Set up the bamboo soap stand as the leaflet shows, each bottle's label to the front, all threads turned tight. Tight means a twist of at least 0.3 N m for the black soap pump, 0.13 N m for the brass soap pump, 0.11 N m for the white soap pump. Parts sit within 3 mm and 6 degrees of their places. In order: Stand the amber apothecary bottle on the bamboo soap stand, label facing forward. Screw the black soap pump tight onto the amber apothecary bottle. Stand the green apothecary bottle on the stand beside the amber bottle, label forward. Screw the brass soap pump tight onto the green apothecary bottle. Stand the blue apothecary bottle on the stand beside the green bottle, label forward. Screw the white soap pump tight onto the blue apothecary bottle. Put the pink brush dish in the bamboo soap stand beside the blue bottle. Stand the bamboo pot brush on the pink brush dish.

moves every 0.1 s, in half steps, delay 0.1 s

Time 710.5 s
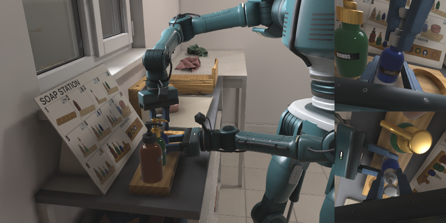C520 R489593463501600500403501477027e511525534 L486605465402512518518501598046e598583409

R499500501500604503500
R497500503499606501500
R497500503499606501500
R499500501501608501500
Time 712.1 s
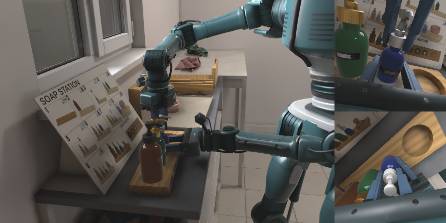C520 R489593463501600500564500577027e513531535 L486605465402512518519500598046e598583409

hold
R499500501501500501519 L501500499501498499512
hold
hold
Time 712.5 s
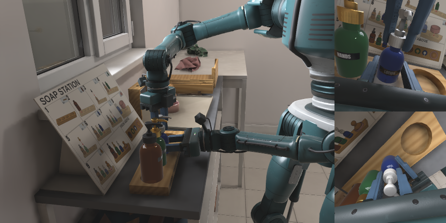C520 R489593464501600500565499576035e513531535 L486605464402512518518500598051e598584409

hold
R500498500
R500484500 L510500499
R500462500 L524498496
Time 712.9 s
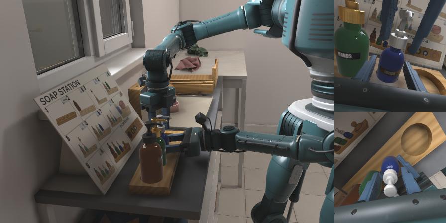C520 R489593464500600500565500576046e512530535 L486604464402512518518500598058e599584409

R501428499 L543494492
R501406507500500500505 L557492487
R502420540500502500500 L561490477
R506454575500506500510e518472571 L556488468
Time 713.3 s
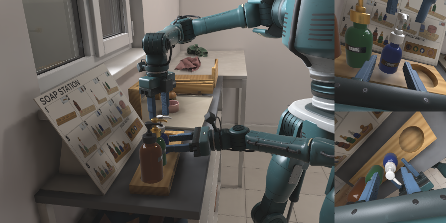C520 R489577465500600500565500576051e512523540 L496603462402512518518499598058e609587403

R507492605499508499500e534482593 L542486457
R508518618499510499507 L529486450
R510530623501512499500 L518490455
R510530623501510499507 L510492470e509494469
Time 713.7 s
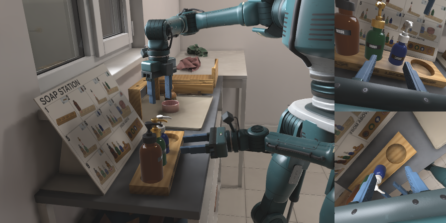C520 R490576489500600499570501571066e522521561 L505600452402512518518500598058e617586394

R509530625501510499500 L504496487
R510532626501510499507
R510530626500510500500
R509530625501510501507
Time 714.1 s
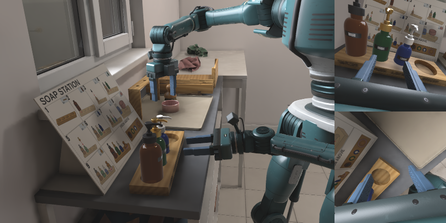C520 R493583516500600500575500566080e539518579 L506600449402512518518500598058e617586391

R509530625503510500500
R508530623501510499507
R509530625500510500500
R509528622500510500507
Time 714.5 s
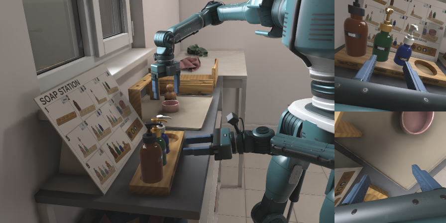C520 R494590543500600500580500560094e554513588 L506600449402512518518500598058e617586391

R509530619500510500500
R509532605500510500500
R506530572
R502526540503504500500
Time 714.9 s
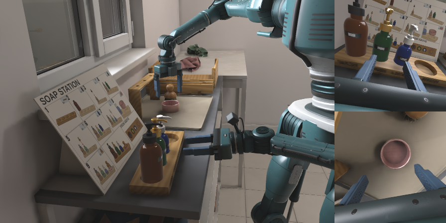C520 R496597568500600499585500553101e561509591 L506600449402512518518500598058e617586391

R500514514
R500504503
hold
hold
hold
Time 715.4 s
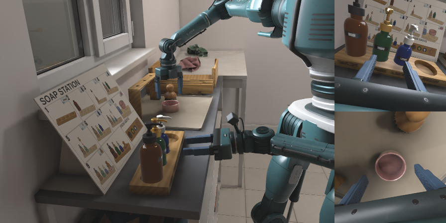C520 R497599571500600500585500553101e560509591 L506600449402512517518500598058e617586391

hold
R500510497
R500524497500500500497
R500538497
R501546499500500500496
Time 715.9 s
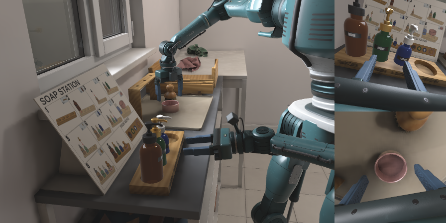C520 R497604570500600500585499553098e558511590 L506600449402512517518500598058e617586391

R500540497
R501528499
R500514500
hold
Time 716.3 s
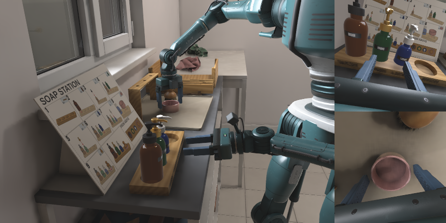C520 R497611570500600500585500553097e556513589 L506600449402512517518500598058e617586391

hold
R500500500500500500460
R500500500500500500460
R500500500500500500460
R500500500500500500460
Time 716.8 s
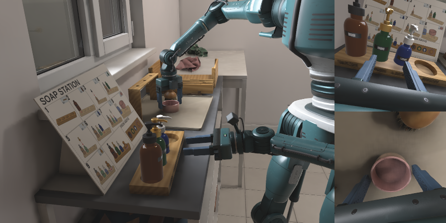C520 R497611570500600500585500553083e556513589 L506600449402512517518500598058e617586391

R500500500499500501460
R500500500499500501490
R500500500500500500490
R500500500500500500490
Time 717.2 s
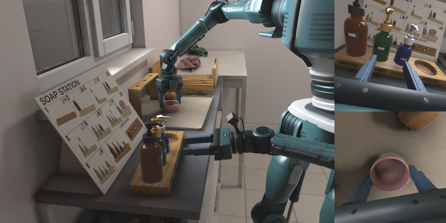C520 R497611570500600500585500553079e556513589 L506600449402512517518500598058e617586391

hold
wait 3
R500482497
R499466487
R498456455
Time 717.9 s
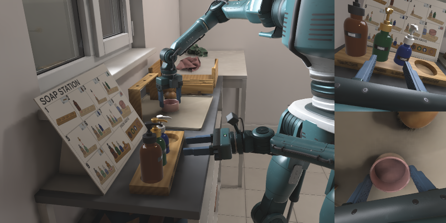C520 R497607569500600500585500553079e557512590 L506600449402512517518500598058e617586391

R497458416
R494470390
R494486375
R494494370
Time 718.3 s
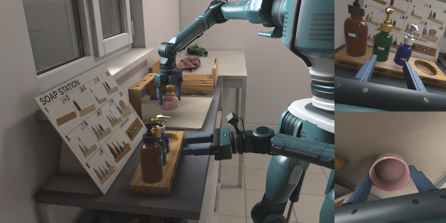C520 R496601547500600500585500553079e552515587 L506600449402512517518500598058e617586391

R495496368e434532461
R495496368e429524452
R494494370497500500500e429528444
R495496371e429534432
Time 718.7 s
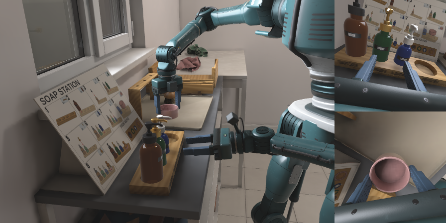C520 R495600518500600500585500553079e536522577 L506600449402512517517500598058e617586391

R495496374e432530427
R495496377
R496500390
R497508422
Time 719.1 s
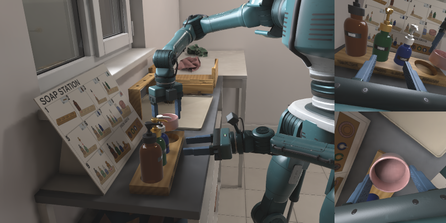C520 R494599491500600500585500553079e523528559 L506600449402512517517500598058e617586391

R498514458
R500512483
hold
hold
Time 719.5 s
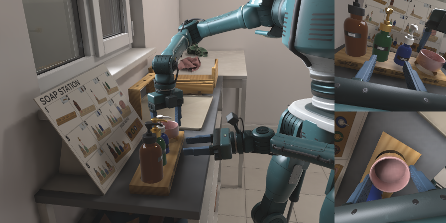C520 R494601485500600500585500553079e520530554 L506600449402512517518500598058e617586392

hold
R500508503
R499518504
R499528504
R501532501
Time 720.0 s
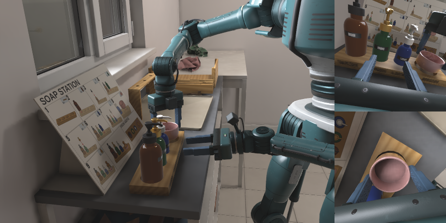C520 R493604486500600500585500553079e521532554 L506600449402512517518500598058e617586391

R501530499
R500522500
R501512501
hold
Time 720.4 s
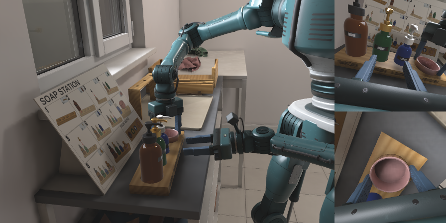C520 R493610486500600500585500553079e521534553 L506600449402512517518500598058e617586391

hold
R500504500500500500514
hold
hold
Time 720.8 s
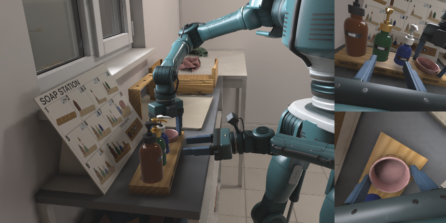C520 R493610486500600500585500553093e521534553 L506600449402512517518500598058e617586391

hold
R500492500
R500476500
R500452506
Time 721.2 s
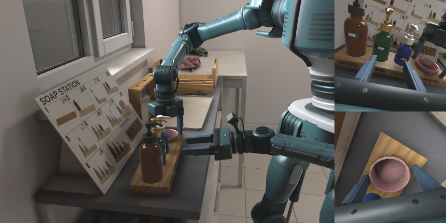C520 R493608486500600500585500553093e521533554 L506600449402512517518500598058e617586391

R500426514
R501422541500498500496
R503440581500490500500
R504462608501486499492
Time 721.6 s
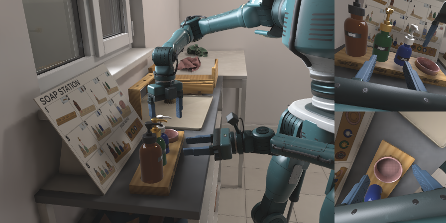C520 R494593496500600500583501556089e525525564 L506600449402512518518500598058e617586391

R505476615501486499500
R504482616500488500496
R503484619500488500500
R503484619501486499497
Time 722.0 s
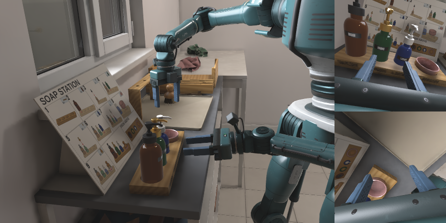C520 R494588522500600499577501564081e541518580 L506600449402512518518500598058e617586391

R504484616501486499500
R502482617500486500496
R503482619501488499500
R505484620501488499496
